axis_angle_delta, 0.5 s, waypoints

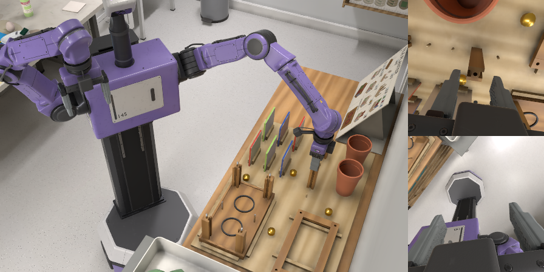R 375 -200 600, 0 0 -100, 0 -100 0, 94. L 538 513 153, 0 -1 -100, 60 -80 0, 46. Base. Camera 1375 -339 1454, -63 30 -72, 45 89 -1

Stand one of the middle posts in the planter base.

right position: -0.1 0.0 0.0
left position: 0.0 0.0 -7.6; rotation: 0.75 -0.66 -0.07 0.2
base: 0.0 0.0 0.0
